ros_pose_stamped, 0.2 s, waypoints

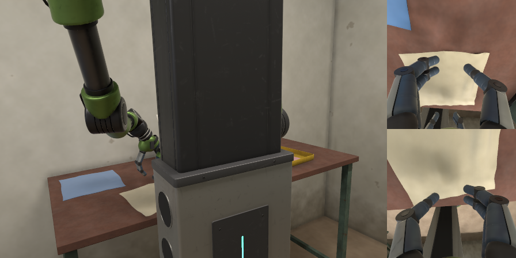R 362 -67 66, 0 -1 -100, 6 -100 1, 46, tips 0 -33 146, 12 31 146, -12 31 147. L 558 -55 68, 0 1 -100, 6 -100 -1, 46, tips 0 32 146, 12 -31 147, -12 -31 146. Base. Camera -563 274 474, 88 -43 -20, -44 -90 -4
right_pose: {position: {x: 0.3620, y: -0.0673, z: 0.0657}, orientation: {x: 0.999, y: 0.031, z: -0.001, w: 0.007}}
right_gripper: {position: 0.0460}
right_thumb: {thumb_x: 0.0000, thumb_y: -0.0326, thumb_z: 0.1456}
right_index: {index_x: 0.0115, index_y: 0.0306, index_z: 0.1464}
right_middle: {middle_x: -0.0115, middle_y: 0.0306, middle_z: 0.1466}
left_pose: {position: {x: 0.5582, y: -0.0552, z: 0.0681}, orientation: {x: -1.000, y: -0.031, z: 0.001, w: 0.007}}
left_gripper: {position: 0.0463}
left_thumb: {thumb_x: 0.0000, thumb_y: 0.0323, thumb_z: 0.1457}
left_index: {index_x: 0.0115, index_y: -0.0309, index_z: 0.1466}
left_middle: {middle_x: -0.0115, middle_y: -0.0311, middle_z: 0.1465}
base: {forward: 0.0000, left: 0.0000, turn_left: 0.000}

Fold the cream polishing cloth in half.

right_pose: {position: {x: 0.3595, y: -0.0329, z: 0.0662}, orientation: {x: 1.000, y: 0.031, z: -0.002, w: 0.004}}
right_gripper: {position: 0.0458}
right_thumb: {thumb_x: 0.0000, thumb_y: -0.0322, thumb_z: 0.1448}
right_index: {index_x: 0.0115, index_y: 0.0307, index_z: 0.1464}
right_middle: {middle_x: -0.0115, middle_y: 0.0306, middle_z: 0.1468}
left_pose: {position: {x: 0.5557, y: -0.0207, z: 0.0683}, orientation: {x: -0.999, y: -0.031, z: 0.001, w: 0.008}}
left_thumb: {thumb_x: 0.0000, thumb_y: 0.0323, thumb_z: 0.1458}
left_index: {index_x: 0.0115, index_y: -0.0311, index_z: 0.1465}
left_middle: {middle_x: -0.0115, middle_y: -0.0312, middle_z: 0.1464}
base: {forward: 0.0000, left: -0.0002, turn_left: 0.000}
